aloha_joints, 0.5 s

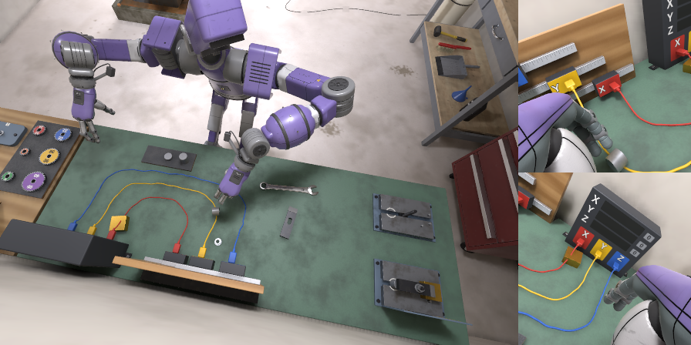R joints 113 80 -44 129 -96 94 -134, 432 -297 187, 0 0 -100, 100 0 0, 96, tips 15 -12 123, 23 106 124, 6 106 125, -10 40 66. L joints -17 121 55 118 87 -45 60, 530 155 117, -3 -30 -95, -99 12 0, 46, tips 15 -16 125, 24 -78 125, 6 -78 125, -10 -40 66. Torso joints 324. Base. Camera 775 308 878, -40 -6 -91, -23 97 4
[-0.289, 2.120, 0.952, 2.055, 1.514, -0.783, 1.054, 0.48, 0.015, -0.016, 0.125, 0.024, -0.078, 0.125, 0.006, -0.078, 0.125, -0.010, -0.040, 0.066, 1.977, 1.399, -0.774, 2.250, -1.679, 1.636, -2.346, 1.00, 0.015, -0.012, 0.123, 0.023, 0.106, 0.124, 0.006, 0.106, 0.125, -0.010, 0.040, 0.066, 0.324, 0.000, 0.000, 0.000]

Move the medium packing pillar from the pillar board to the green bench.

[-0.561, 1.978, 0.972, 2.088, 0.871, -0.564, 1.941, 0.49, 0.015, -0.015, 0.125, 0.024, -0.078, 0.125, 0.006, -0.078, 0.125, -0.010, -0.040, 0.066, 1.977, 1.399, -0.774, 2.250, -1.679, 1.636, -2.346, 1.00, 0.015, -0.012, 0.123, 0.023, 0.106, 0.124, 0.005, 0.106, 0.125, -0.010, 0.040, 0.067, 0.324, 0.000, 0.000, 0.000]
